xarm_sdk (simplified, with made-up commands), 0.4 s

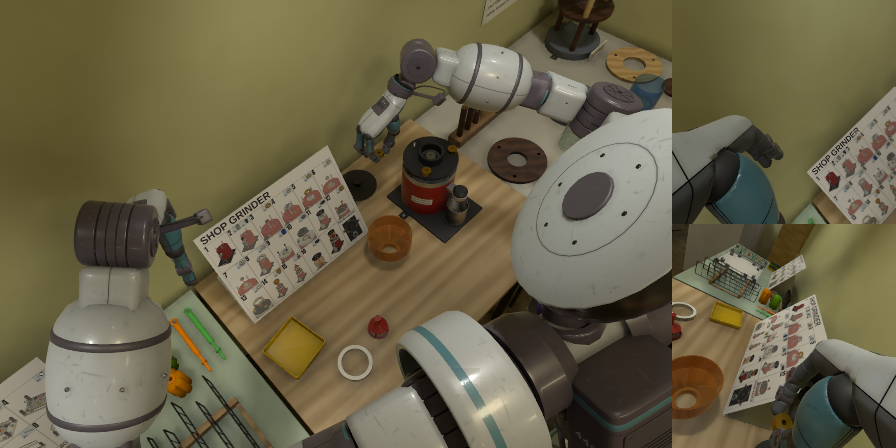R 709 -35 254, 0 0 -100, 0 100 0, 14, tips 21 38 153, 33 72 155, 9 72 154. L 517 480 509, 0 0 -100, -100 0 0, 119, tips 21 14 152, 30 -130 154, 6 -130 154. Base. Camera -4 361 1208, 51 -18 -85, -45 -89 -9
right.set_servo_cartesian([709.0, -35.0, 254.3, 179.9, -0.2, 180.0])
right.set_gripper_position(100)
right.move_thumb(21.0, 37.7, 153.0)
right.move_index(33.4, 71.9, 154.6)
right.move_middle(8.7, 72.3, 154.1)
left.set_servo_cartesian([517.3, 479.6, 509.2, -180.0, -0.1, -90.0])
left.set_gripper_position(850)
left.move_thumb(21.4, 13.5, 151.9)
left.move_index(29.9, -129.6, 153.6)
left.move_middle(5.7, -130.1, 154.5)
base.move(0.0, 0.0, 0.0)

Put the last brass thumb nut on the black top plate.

right.set_servo_cartesian([730.1, -127.8, 245.4, 180.5, -0.2, 180.5])
right.set_gripper_position(0)
right.move_thumb(23.4, 55.9, 147.7)
right.move_index(31.8, 63.3, 151.6)
right.move_middle(8.8, 64.8, 150.5)
base.move(0.0, 0.1, 0.0)
